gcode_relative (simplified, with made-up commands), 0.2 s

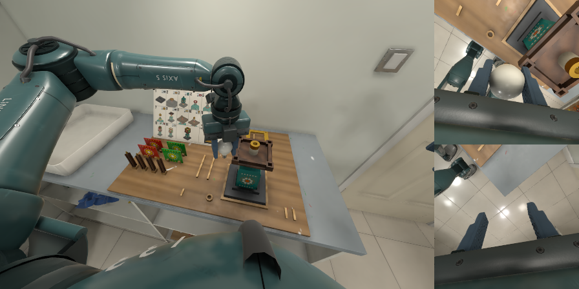R 379 -361 364, 0 1 -100, 88 -47 0, 63. L 403 57 263, 0 -1 -100, 40 -91 1, 43. Base. Head 12 43. Camera 110 17 567, 72 15 -68, 21 -98 0

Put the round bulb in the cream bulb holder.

T2 G91 G1 X6.3 Y-9.5 Z5.7 A0.1 B-0.1 C14.1 S32.6
